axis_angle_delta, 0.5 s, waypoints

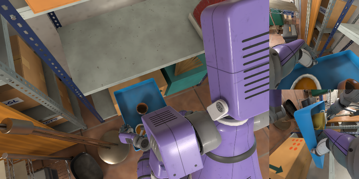R 259 30 651, 71 0 -70, 0 100 0, 0, tips 15 40 124, 21 52 125, 4 52 125, -12 53 122. L 266 290 658, 66 -17 -73, -12 -98 13, 0, tips 15 -38 123, 22 -50 124, 4 -51 124, -13 -50 121. Camera 68 298 1702, 34 -12 -93, -37 -93 -1

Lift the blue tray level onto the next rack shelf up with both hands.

right position: -1.0 -0.2 0.0; rotation: -0.09 0.08 -0.99 0.1; gripper: 0.0; thumb: 0.3 3.2 -1.6; index: -0.2 -1.8 -0.9; middle: 0.1 -1.1 -0.6; ring: 0.1 -0.3 -0.1
left position: -1.0 -0.2 0.1; rotation: -0.83 0.39 0.40 0.3; thumb: 0.5 -3.1 -1.6; index: -0.3 1.5 -0.8; middle: 0.1 0.7 -0.4; ring: 0.2 0.9 -0.4
